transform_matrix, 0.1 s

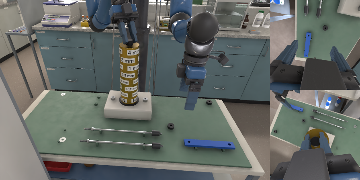R 426 32 346, 48 32 -82, 55 -83 0, 27. L 573 246 213, 0 0 -100, -100 -6 0, 94. Base. Camera 1058 124 547, -83 -9 -56, -12 99 2
right matrix: 0.679 0.555 0.481 0.426 0.455 -0.832 0.318 0.032 0.576 0.003 -0.817 0.346; gripper: 0.027
left matrix: 0.057 -0.998 0.000 0.573 -0.998 -0.057 0.000 0.246 0.000 0.000 -1.000 0.213; gripper: 0.094
base: 0.000 0.000 0.000

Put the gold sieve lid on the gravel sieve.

right matrix: 0.679 0.555 0.481 0.426 0.454 -0.832 0.318 0.032 0.577 0.003 -0.817 0.346; gripper: 0.047
left matrix: 0.057 -0.998 -0.001 0.573 -0.998 -0.057 0.000 0.246 0.000 0.001 -1.000 0.213
